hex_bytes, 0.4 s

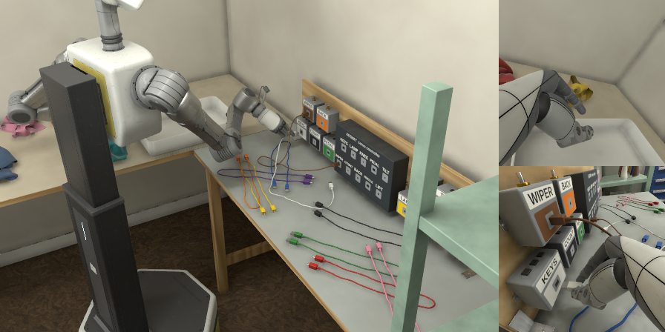R 124 1042 1975, 62 74 27, 40 0 -92, 2, tips 16 37 134, 17 61 136, 7 49 67, -11 47 59. L -470 936 2183, 78 50 37, 43 0 -90, 12, tips 15 -30 134, 17 -71 136, 7 -47 80, -11 -44 71. Base. Camera 1916, -2 52 86, 100 4 0

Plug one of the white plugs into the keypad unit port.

86280A8647767EC817FFF800800800800800800800800800800800800800800800800800800E1B800800800800800800800800800800800800800800800
